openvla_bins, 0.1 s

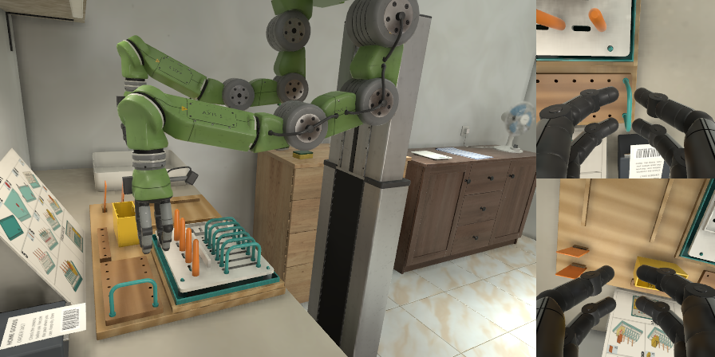R -389 -108 1052, -7 96 28, 66 26 -70, 21, tips 19 -18 147, 18 19 146, -18 18 147, -18 -19 146. L -221 125 690, 0 98 20, 45 18 -87, 14, tips 18 15 146, 18 -15 146, -18 -15 147, -18 15 146. Base. Camera 1274, 7 -96 -28

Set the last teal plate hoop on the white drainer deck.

128 128 128 128 128 128 43 128 128 128 128 128 128 128 128 128 128 128 128 121 137 123 127 128 128 29 128 128 128 128 128 128 128 128 128 128 128 128 128 128 128
